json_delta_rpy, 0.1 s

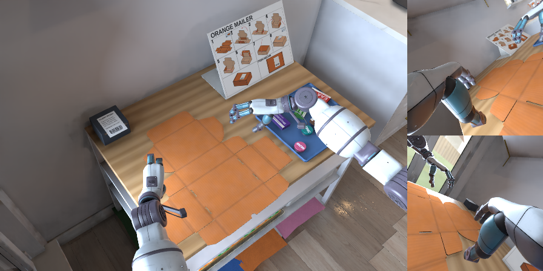R 902 -201 890, 34 38 -86, 56 66 51, 87, tips 22 4 153, 30 111 155, 6 112 154. L 897 205 888, 43 -24 -87, -75 44 -50, 88, tips 21 -4 153, 30 -111 155, 6 -112 154. Base. Camera 275 486 1996, 48 -37 -79, -60 -80 1

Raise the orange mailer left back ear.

{"right": {"position": {"x": -1.5, "y": 0.5, "z": -11.2}, "grip": 0.57, "thumb": {"thumb_x": 0.0, "thumb_y": 3.2, "thumb_z": -0.1}, "index": {"index_x": 0.0, "index_y": -3.2, "index_z": 0.0}, "middle": {"middle_x": 0.0, "middle_y": -3.6, "middle_z": 0.0}}, "left": {"position": {"x": -1.4, "y": -1.2, "z": -11.0}, "grip": 0.57, "thumb": {"thumb_x": 0.1, "thumb_y": -3.2, "thumb_z": -0.1}, "index": {"index_x": 0.0, "index_y": 3.3, "index_z": 0.0}, "middle": {"middle_x": 0.0, "middle_y": 3.6, "middle_z": 0.0}}}
